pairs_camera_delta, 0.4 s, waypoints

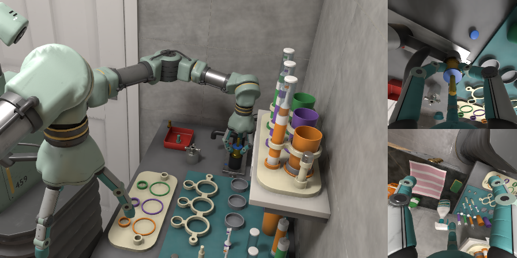R -187 136 598, -7 84 53, 37 -47 80, 142, tips 0 -82 147, 71 41 147, -71 41 147. L 155 69 1322, -7 84 54, 71 42 -56, 26, tips 0 21 145, 17 -10 145, -19 -11 146. Base. Camera 841, 7 -84 -53

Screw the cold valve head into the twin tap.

R: position x=-1 y=+0 z=+0 rotation rx=+0.0 ry=+0.0 rz=-0.1 | L: position x=-2 y=-1 z=-2 rotation rx=-1.7 ry=+21.0 rz=+13.3 grip=-14 thumb thumb_x=+0 thumb_y=-30 thumb_z=-18 index index_x=-35 index_y=+18 index_z=-29 middle middle_x=+38 middle_y=+22 middle_z=-31 | base forward=+1 left=-1 turn_left=+0.0
